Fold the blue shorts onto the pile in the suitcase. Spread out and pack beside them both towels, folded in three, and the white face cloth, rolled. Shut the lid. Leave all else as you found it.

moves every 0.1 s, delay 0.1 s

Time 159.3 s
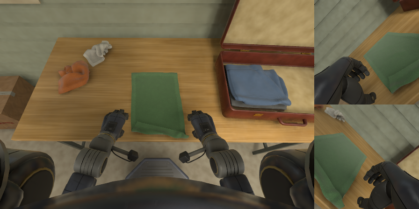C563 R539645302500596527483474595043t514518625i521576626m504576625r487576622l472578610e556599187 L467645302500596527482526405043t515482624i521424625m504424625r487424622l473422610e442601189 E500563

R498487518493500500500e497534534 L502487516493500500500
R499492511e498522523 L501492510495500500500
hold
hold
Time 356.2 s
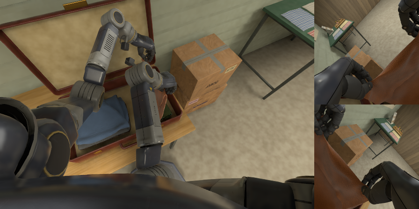C563 R510639341501600500575500566000t517545622i522560626m504559625r487554622l473556609e499604246 L491640385501600500402500481000t517457623i521443626m504445625r487450622l473448609e446605312 E511563

R512511504 L512509503
R511510503500500501500 L512509503
R510509503 L510509503
R510509502 L510509502
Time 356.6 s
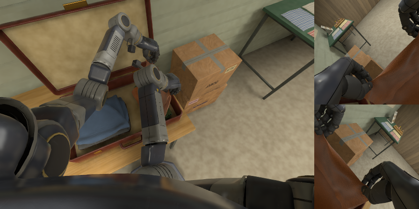C563 R514644343500600500575500566000t517545622i522560626m504559625r487554622l473556609e501605247 L496644387501600500402500481000t517457623i521443626m504445625r487450622l473448609e448604313 E511563

R509508502 L509508502
R508507502 L508507502
R507507501 L508506501
R507507501 L507506501
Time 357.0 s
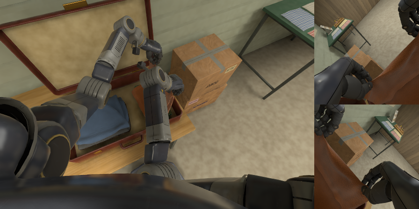C563 R518648345500600500575500566000t517545622i522560626m504559625r487554622l473556609e502606248 L499648389501600500402501481000t517457623i521443626m504445625r487450622l473448609e450603314 E511563

R507506501 L506505501
R506505501 L505504501
L503502499
hold
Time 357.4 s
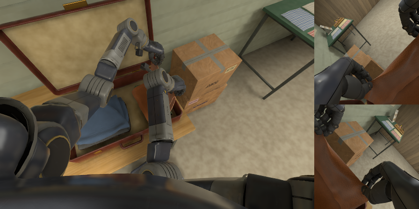C563 R520651346500600500575500566000t517545622i522560626m504559625r487554622l473556609e504608249 L502651390501600500402501481000t517457623i521443626m504445625r487450622l473448609e452602315 E511563

hold
hold
hold
hold
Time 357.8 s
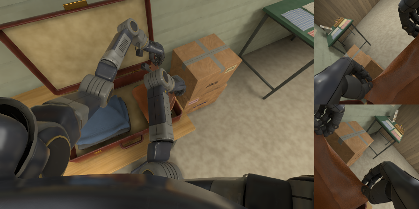C563 R520651346500600500575500566000t517545622i522560626m504559625r487554622l473556609e504608249 L502651390501600500402501481000t517457623i521443626m504445625r487450622l473448609e452602315 E511563

R503499500501500499500 L503499500
R505499501502500498500 L505498501501500498500
R506499502502500498500 L506498502501500497500
R506498502503500497500 L507498502501500496500
R507498502503500496500 L508498502501500495500
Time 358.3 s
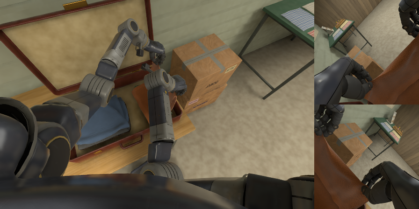C563 R522651347502600502575497566000t517545622i522560626m504559625r487554622l473556609e504608249 L503651391503600501402503481000t517457623i521443626m504445625r487450622l473448609e453602316 E511563

R508499502503500496500 L508498502501500495500
R508499502504500497500 L508498502501500495500
R508500501504500497500 L507499501501500495500
R505502499 L503502500
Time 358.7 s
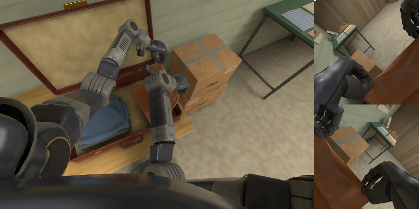C563 R525650348508599507575490565000t517545622i522561626m504559625r487554622l473556609e506610248 L507650392511599502402511482000t517457623i521442626m504445625r487450622l473448609e454601316 E511563

R500505498 L500505498500500500500
R497508497499500501500 L497507497500500502500
R496510496498500502500 L496509496500500503500
R496509497498500502500 L495509496500500503500
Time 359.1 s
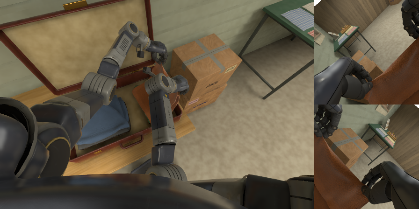C563 R525653348509599507575489565000t517545622i522561626m504559625r487554622l473556609e507611247 L506653392511599502402511481000t517457623i521442626m504445625r487450622l473448609e455601316 E511563

R496507497499500502500 L495508496500500503500
R495506497499500502500 L496506496500500503500
R495505496498500502500 L496504496
R496504496 L496503496500500502500
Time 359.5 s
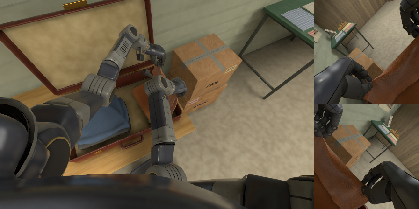C563 R522657347506600505575492566000t517545622i522561626m504559625r487554622l473556609e507611248 L504657391507600502402507482000t517457623i521442626m504445625r487450622l473448609e454602315 E511563

R497503497499500501500 L497503497499500502500
R499502498499500501500 L499502497
L500500498
hold
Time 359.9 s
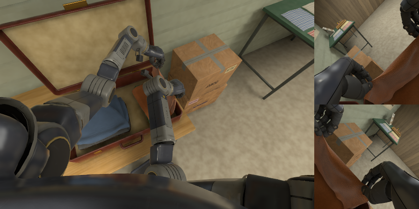C563 R521658347504600503575494565000t517545622i522561626m504559625r487554622l473556609e506610248 L503658391505600501402506481000t517457623i521442626m504445625r487450622l473448609e454602315 E511563

hold
hold
hold
hold
L501498497
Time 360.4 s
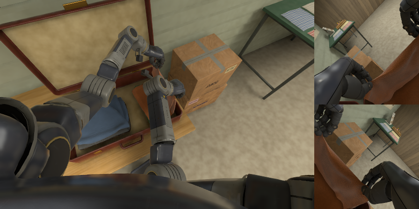C563 R521658347504600503575495565000t517545622i522560626m504559625r487554622l473556609e506610248 L503658391505600501402506481000t517457623i521442626m504445625r487450622l473448609e454602315 E511563

hold
hold
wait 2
R500501498e503503502 L500501498
R499503498 L499503498500500501500
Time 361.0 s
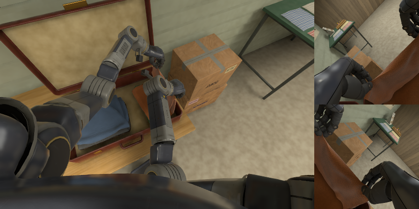C563 R521658347504600503575495565000t517545622i522560626m504559625r487554622l473556609e507611248 L503658390505600501402506481000t517457623i521442626m504445625r487450622l473448609e454603315 E511563

R498504498500500501500 L498504497
R498504498 L498503497
R497504497500500501500 L497504497500500501500
R496504496 L496504497
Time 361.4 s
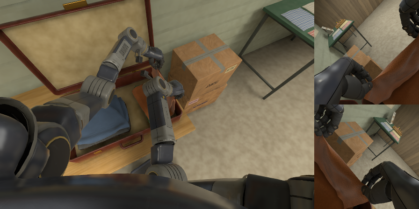C563 R520660346503600503575496565000t517545622i522560626m504559625r487554622l473556609e507611248 L502660390505600501402505481000t517457623i521442626m504445625r487450622l473448609e453603314 E511563

R495505496 L494504496
R493505495 L493504495
R492504495 L492504494
R491504494501500499500 L490504494501500499500
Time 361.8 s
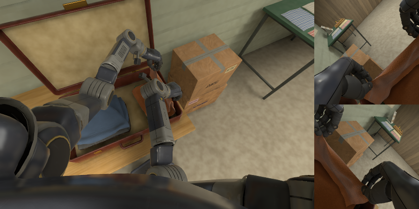C563 R517662345503600503576496565000t517545622i522560626m504559625r487554622l473556609e507611247 L499662389504600501402504481000t517457623i521442626m504445625r487450622l473448609e452604313 E511563

R489505494 L489504494501500498500
R487505493501500498500 L488505493500500498500
R486505492502500498500 L486506492500500498500
R485507492502500498500 L485506492501500497500
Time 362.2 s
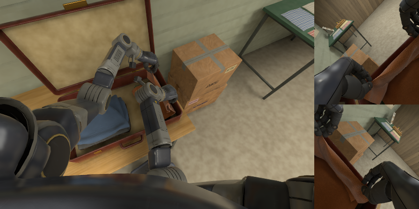C563 R513664343505600504575494565000t517545622i522561626m504559625r487554622l473556609e507612245 L494664387506600501402506481000t517457623i521442626m504445625r487450622l473448609e449607310 E511563

R485508491502500498500 L484507492501499497500
R484507491502500498500 L484507492501500497500
R486508492502500498500 L485508492500500497500
R487509493502500498500 L486509492500500498500
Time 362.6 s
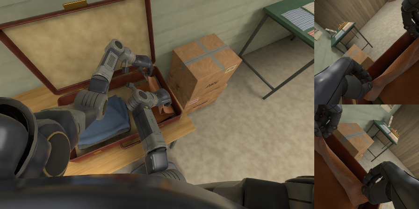C563 R505668340509599508575488565000t517545622i522561626m504559625r487554622l473556609e507612243 L486668384512599502402512481000t517457623i521442626m504445625r487450622l473448609e445612306 E511563

R488510493502500498500 L488509493501500498500
R488509494502500498500 L488509494501500497500
R489510494502500498500 L489510493500500497500
R490511494 L490511493500500498500
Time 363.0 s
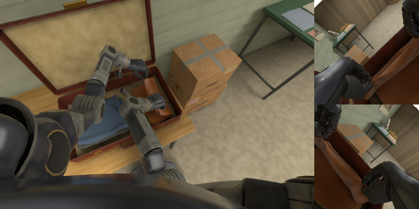C563 R500672338512599510575485565000t517545622i522561626m504559625r487554622l473556609e507612244 L481672382515599503403516481000t517457623i521442626m504445625r487450622l473448609e444613304 E511563

R491510494501500499500 L491510495501500498500
R492510494502500498500 L491509495501500498500
R493510495 L492509495
R493509495501500499500 L493509495500500499500
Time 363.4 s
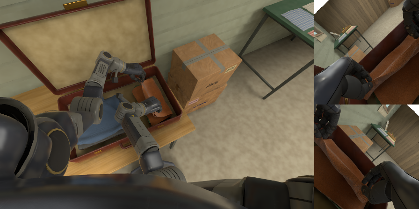C563 R496677336515598512574481564000t517545622i522561626m504559625r487554622l473556609e507611245 L477677380519598504404519481000t517457623i521442626m504445625r487450622l473448609e442614303 E511563

R493508496 L494508496501500498500
R494508496501500499500 L494508496
R495508496 L495508496
R496507496 L496507497500500499500
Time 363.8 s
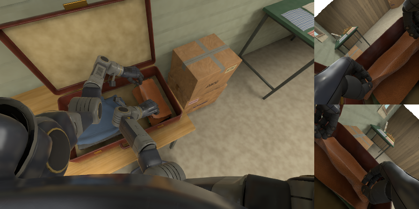C563 R492682334516598514574478564000t517545622i522561626m504559625r487554622l473556609e506610249 L474682378521598504404521482000t517457623i521442626m504445625r487450622l473448609e442613303 E511563

R497506497501500500500 L496506497
R497505497 L497504497
Re496496505 L499502497
hold
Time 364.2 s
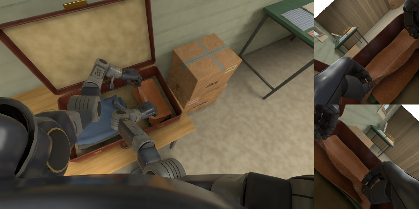C563 R490685333517597515574478564000t517546622i522561626m504559625r487554622l473556609e506609251 L472684377522597504404522482000t517457623i521442626m504445625r487450622l473448609e441612304 E511563

hold
hold
R501501498 L500500497
R501502497 L499501496
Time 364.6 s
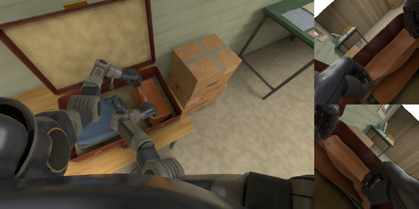C563 R490685333517598515574478564000t517546622i522561626m504559625r487554622l473556609e506609251 L472685377522597504404522482000t517457623i521442626m504445625r487450622l473448609e441612304 E511563

R501502496499500501500 L499501495500500501500
R500502496498500502500 L499501494
R501502496 L498502493500500502500
R501503496499500501500 L498502494
